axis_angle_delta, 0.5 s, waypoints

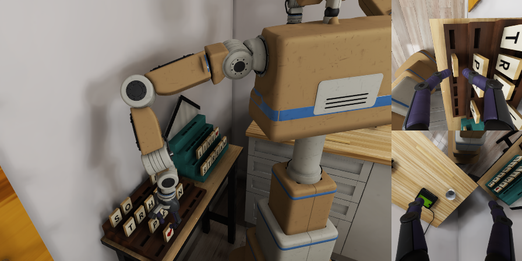R 397 -101 1304, 0 0 -100, 0 100 0, 126, tips 0 -74 146, 0 74 147. L -62 551 896, 8 10 -99, 61 78 13, 22, tips 0 19 146, 0 -19 146. Base. Camera -705 515 1646, 85 -12 -51, -18 -98 -6

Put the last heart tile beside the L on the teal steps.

right position: 0.0 0.0 0.0
left position: 0.1 0.0 -1.4; rotation: 0.88 0.21 0.42 0.1; gripper: 2.2; thumb: 0.0 0.0 0.0; index: 0.0 0.1 0.0
base: 0.0 0.0 0.0
